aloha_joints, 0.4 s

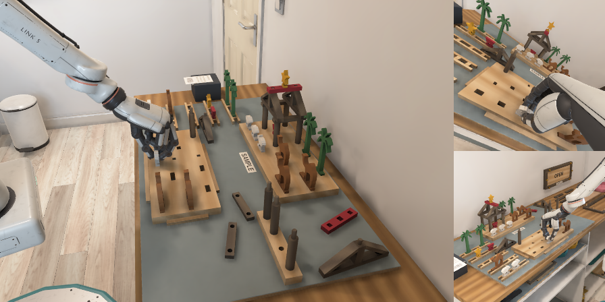R joints -12 -2 143 -79 22 94, 507 47 71, 1 2 -100, 94 -34 1, 7, tips 22 52 176, 34 80 178, 9 81 177, -14 61 79, -31 59 72. Torso joints 501. Base. Camera 280 -807 630, 40 74 -54, 88 -48 -1
[-0.215, -0.027, 2.491, -1.383, 0.380, 1.647, 0.05, 0.022, 0.052, 0.176, 0.034, 0.080, 0.178, 0.009, 0.081, 0.177, -0.014, 0.061, 0.079, -0.031, 0.059, 0.072, 0.501, 0.000, 0.000, 0.000]

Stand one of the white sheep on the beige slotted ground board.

[-0.215, -0.026, 2.491, -1.384, 0.380, 1.650, 0.09, 0.022, 0.049, 0.177, 0.034, 0.083, 0.178, 0.009, 0.084, 0.178, -0.014, 0.062, 0.079, -0.030, 0.059, 0.072, 0.501, 0.000, 0.000, 0.000]
